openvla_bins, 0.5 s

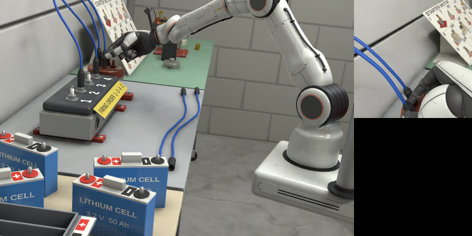R -269 -242 1838, -83 55 -12, -32 -30 90, 5, tips 23 48 176, 24 84 179, 10 64 89, -15 61 79, -31 60 72. Base. Camera 592, 9 -94 -34

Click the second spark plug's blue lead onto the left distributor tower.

128 128 128 128 128 128 15 126 97 140 123 160 142 128 128 128 128 128 128 128 128 129 128 128 128
